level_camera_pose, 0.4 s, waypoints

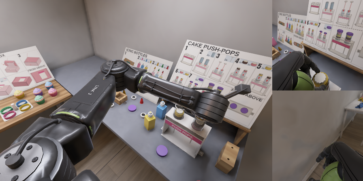R 667 368 -18, 24 80 56, 92 0 -40, 26, tips 15 18 124, 15 75 126, 6 43 74, -10 40 66, -21 39 59. L 263 396 359, 46 88 11, 22 0 -98, 17, tips 15 -24 124, 16 -69 125, 7 -44 66, -10 -41 59, -22 -41 54. Base. Head 42 38. Camera 1416, 0 61 79, 100 0 0
R667592245524580556592500460026t500500500i500500500m500500500r500500500l500500500 L566599340546588511522500402017t500500500i500500500m500500500r500500500l500500500 B500500500 E500500

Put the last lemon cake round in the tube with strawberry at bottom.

R667592245524580556592500461027t500499500m500500499r500500499l500500501 L565599340546588511522500403014t500499500i500501500 E499500
